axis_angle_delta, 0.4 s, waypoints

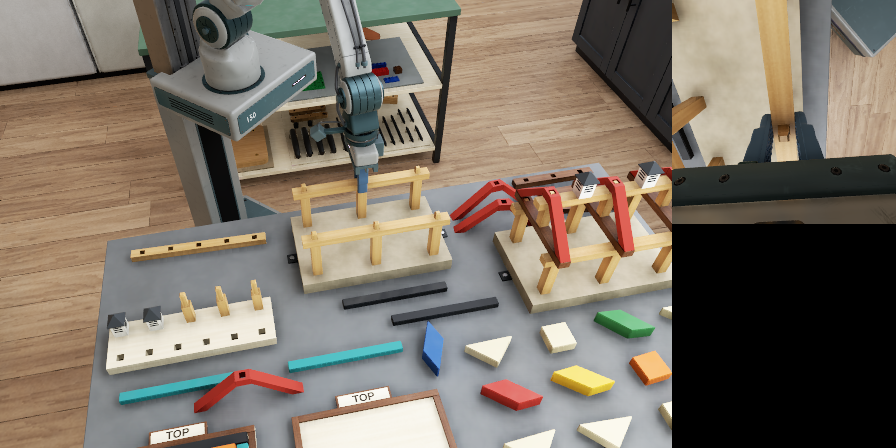R 556 -143 981, 0 -1 -100, -72 69 0, 22. Base. Camera 1062 -903 1816, -42 55 -73, 82 58 -4

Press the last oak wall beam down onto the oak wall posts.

position: 0.0 0.0 -0.1; rotation: 0.90 0.43 0.04 0.4; gripper: 3.6
base: 0.0 0.0 0.0
